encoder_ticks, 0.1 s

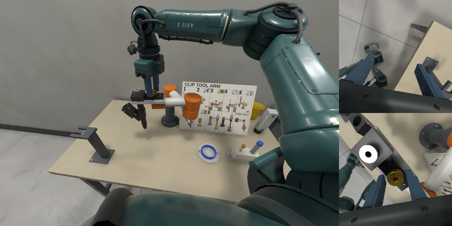R joints 118 27 -104 84 -65 92 11, 491 -118 345, 0 1 -100, 69 -72 -1, 39. L joints 139 82 -123 118 103 -101 106, 349 380 295, 0 -1 -100, 94 -33 1, 78. Torso joints 350. Base. Head -22 41. Camera 107 -32 566, 70 -28 -65, -37 -93 0
3388,2356,869,3007,1306,3096,2171,39,3631,2983,645,3388,3218,904,3250,78,350,0,0,2048,1798,2512

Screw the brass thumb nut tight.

3360,2360,910,3005,1280,3121,1845,39,3631,2984,645,3388,3218,904,3250,78,350,0,0,2048,1798,2512
